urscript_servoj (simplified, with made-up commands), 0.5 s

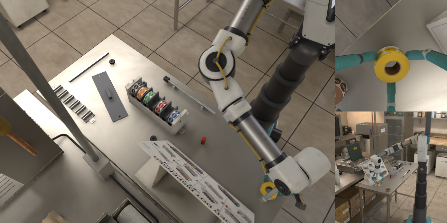R joints 64 10 -86 72 -115 81 -36, 498 96 50, 1 1 -100, 15 -99 -1, 53, tips 0 -32 199, 29 17 199, -29 17 199. Torso joints 537. Base. Camera 855 -136 998, -43 -22 -88, -48 87 1
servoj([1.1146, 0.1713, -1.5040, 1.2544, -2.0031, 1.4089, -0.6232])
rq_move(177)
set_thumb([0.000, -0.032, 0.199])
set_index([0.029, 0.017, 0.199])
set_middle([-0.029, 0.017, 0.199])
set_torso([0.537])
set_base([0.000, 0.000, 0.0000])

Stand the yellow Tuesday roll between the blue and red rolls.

servoj([0.7011, 0.5343, -1.1554, 1.2951, -1.4052, 0.9906, -1.4030])
rq_move(199)
set_thumb([0.000, -0.023, 0.197])
set_index([0.016, 0.009, 0.196])
set_middle([-0.016, 0.010, 0.196])
set_base([0.000, 0.000, 0.0001])
